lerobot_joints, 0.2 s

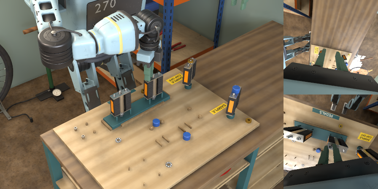R joints 94 26 -89 113 82 -91 -124, 379 -67 990, 0 0 -100, -50 86 0, 15. L joints 102 53 -64 104 96 -114 -37, 436 298 1176, 0 0 -100, 100 1 0, 32. Torso joints 500. Base. Camera 1187 -723 1762, -61 47 -64, 61 79 0
{"right_j1.pos": 93.8, "right_j2.pos": 26.1, "right_j3.pos": -88.7, "right_j4.pos": 112.6, "right_j5.pos": 82.2, "right_j6.pos": -90.8, "right_j7.pos": -123.9, "right_grip.pos": 13, "left_j1.pos": 101.6, "left_j2.pos": 52.9, "left_j3.pos": -64.4, "left_j4.pos": 103.8, "left_j5.pos": 96.4, "left_j6.pos": -114.5, "left_j7.pos": -36.8, "left_grip.pos": 29, "t1.pos": 499.6, "forward.pos": 0.0, "left.pos": 0.0, "turn_left.pos": 0.0}

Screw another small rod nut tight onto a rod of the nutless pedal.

{"right_j1.pos": 95.0, "right_j2.pos": 26.0, "right_j3.pos": -90.6, "right_j4.pos": 112.7, "right_j5.pos": 82.5, "right_j6.pos": -89.1, "right_j7.pos": -144.5, "right_grip.pos": 14, "left_j1.pos": 101.7, "left_j2.pos": 52.9, "left_j3.pos": -64.3, "left_j4.pos": 103.9, "left_j5.pos": 96.5, "left_j6.pos": -114.5, "left_j7.pos": -36.7, "left_grip.pos": 29, "t1.pos": 499.0, "forward.pos": 0.0, "left.pos": -0.1, "turn_left.pos": 0.0}
